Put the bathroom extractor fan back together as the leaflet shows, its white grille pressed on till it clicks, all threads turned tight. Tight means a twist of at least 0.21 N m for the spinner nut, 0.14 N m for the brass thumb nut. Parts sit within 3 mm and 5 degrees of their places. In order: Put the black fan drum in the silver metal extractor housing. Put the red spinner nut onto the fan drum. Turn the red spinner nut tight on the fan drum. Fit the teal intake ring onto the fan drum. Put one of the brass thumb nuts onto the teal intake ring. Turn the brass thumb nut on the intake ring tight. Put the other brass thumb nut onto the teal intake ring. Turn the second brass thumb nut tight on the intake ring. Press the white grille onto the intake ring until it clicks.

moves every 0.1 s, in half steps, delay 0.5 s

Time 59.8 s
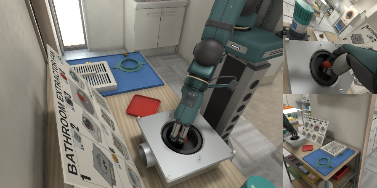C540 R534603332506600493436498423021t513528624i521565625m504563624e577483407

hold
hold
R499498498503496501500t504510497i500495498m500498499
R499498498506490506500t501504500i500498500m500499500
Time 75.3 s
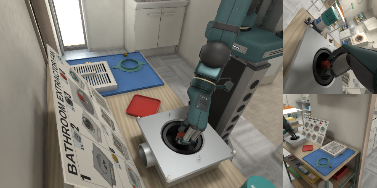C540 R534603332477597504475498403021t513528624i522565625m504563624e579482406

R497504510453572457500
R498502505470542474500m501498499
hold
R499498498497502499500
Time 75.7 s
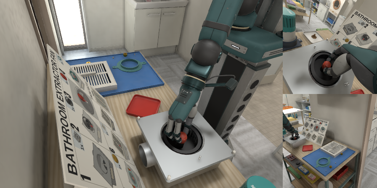C540 R534603332517596478419501441020t513528624i521565625m504563624e576483407

hold
hold
R499498496501496504500t504509498i499495499
R499498496506490506500t501503500i500498500m500499500
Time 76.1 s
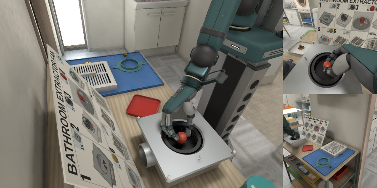C540 R534603333523581446403513478021t513528624i522565625m504564624e575483407

R500498494516476516500t500499500i500501500m500501500
R501496491527458524500t500497500i500504500m500504501
R504496488538438537500i500504500m500505501
R506496487544420548500m500503500
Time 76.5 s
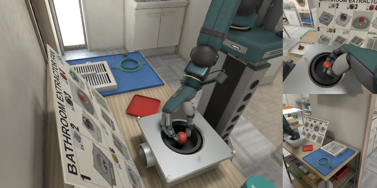C540 R534603333523581446403513478021t513528624i522565625m504564624e575483407

R507498489544412553500t500499500m500502500
R510498492538410555500i500501500
R513500494531410559500t501499500m500501500
R514500497525412565500i500501500m500502500
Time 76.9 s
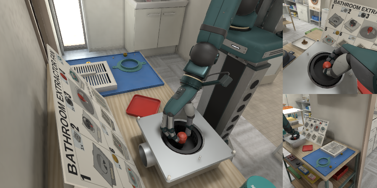C540 R534603332521591465410504457026t513525624i521567625m504566624e575483408

R513502502518416570500t501499500i500501500m500502501
R514504504511422575500
R513504506505434570500
R510504505502452561500t501500500
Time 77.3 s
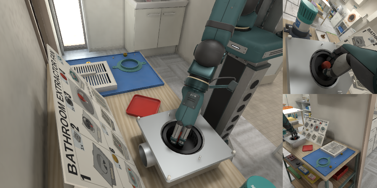C540 R534603332491600501456497410030t513524624i522569625m504569624e577483406

R503502503500474536500
R499500503500492513500
hold
hold
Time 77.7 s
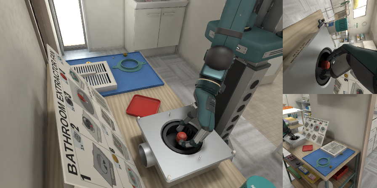C540 R535603332441581492517502401032t514523624i522570625m504571625e580482405

R500500500t500505500i500496500m500495500
R500500500501502497500
R500500500501504496500i500496500m500495500
R499498498499506492500t500499500i500496500m500495500
